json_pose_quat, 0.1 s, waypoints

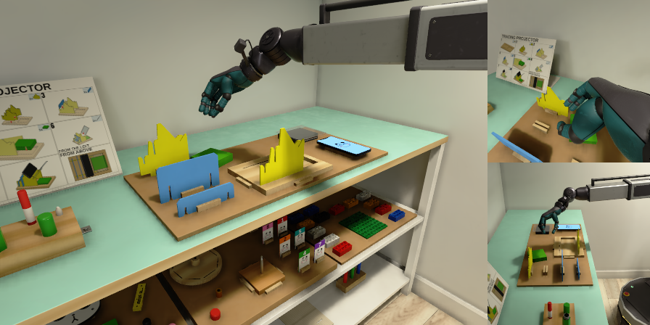R 850 -105 951, 23 54 -81, 94 -34 4, 32, tips 15 24 122, 21 71 123, 5 71 123, -12 71 119, -27 73 108. Base. Camera 351 541 1147, 48 -78 -39, -86 -51 -3
{"arm": {"position": [0.850, -0.105, 0.951], "rotation": [0.160, -0.776, -0.551, -0.261], "gripper": 0.032, "thumb": [0.015, 0.024, 0.122], "index": [0.021, 0.071, 0.123], "middle": [0.005, 0.071, 0.123], "ring": [-0.012, 0.071, 0.119], "little": [-0.027, 0.073, 0.108]}, "base": [0.000, 0.000, 0.000]}

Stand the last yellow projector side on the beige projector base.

{"arm": {"position": [0.939, -0.081, 0.938], "rotation": [0.162, -0.781, -0.539, -0.270], "index": [0.021, 0.070, 0.123]}}
